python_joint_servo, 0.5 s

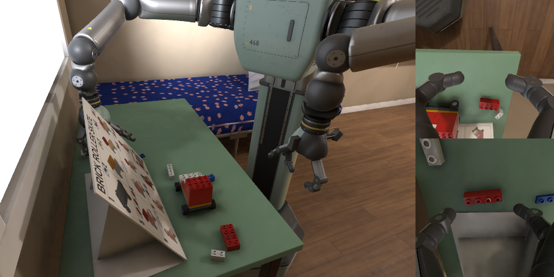R joints 96 47 -120 80 -61 14 -36, 576 -347 64, -1 13 -99, -94 33 5, 77, tips 0 -48 145, 23 101 131, 0 46 146, -23 101 131. L joints 109 54 -122 133 -71 -2 42, 379 251 131, -1 0 -100, 55 84 0, 50, tips 0 35 130, 23 -102 129, 0 -33 132, -23 -102 129. Torso joints 682. Base. Camera 927 355 530, -70 -51 -50, -62 79 5
right.servo_j([1.673, 0.825, -2.100, 1.405, -1.061, 0.248, -0.623])
right.gripper.move(0.077)
right.move_thumb(0.000, -0.048, 0.145)
right.move_index(0.023, 0.101, 0.131)
right.move_middle(0.000, 0.046, 0.146)
right.move_ring(-0.023, 0.101, 0.131)
left.servo_j([1.908, 0.943, -2.121, 2.327, -1.242, -0.037, 0.740])
left.gripper.move(0.050)
left.move_thumb(0.000, 0.035, 0.130)
left.move_index(0.023, -0.102, 0.129)
left.move_middle(0.000, -0.033, 0.132)
left.move_ring(-0.023, -0.102, 0.129)
torso.move(0.682)
base.move(0.000, 0.000, 0.000)

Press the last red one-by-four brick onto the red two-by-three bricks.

right.servo_j([1.613, 0.799, -2.101, 1.359, -1.015, 0.237, -0.634])
right.move_thumb(0.000, -0.048, 0.144)
right.move_index(0.023, 0.103, 0.129)
right.move_middle(0.000, 0.046, 0.147)
right.move_ring(-0.023, 0.103, 0.128)
left.servo_j([1.909, 0.943, -2.121, 2.324, -1.243, -0.035, 0.738])
left.gripper.move(0.049)
left.move_index(0.023, -0.102, 0.130)
